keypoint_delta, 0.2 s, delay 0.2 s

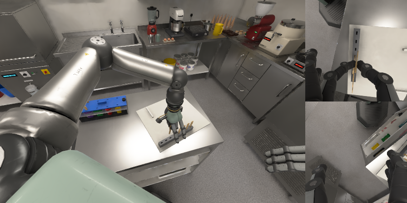R 413 383 81, 0 100 0, -90 0 43, 126, tips 0 -75 145, 23 74 147, 0 74 147, -23 74 147. L 100 583 349, 3 100 -6, -48 7 87, 0, tips 0 9 145, 23 -87 141, 0 -6 146, -23 -84 142. Base. Head 25 47. Camera 750, 0 74 68, 100 0 0

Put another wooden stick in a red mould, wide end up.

R500500500 L420455542501501500499501499t500492497i500506503m500512494r500506503 B500500500 E499500
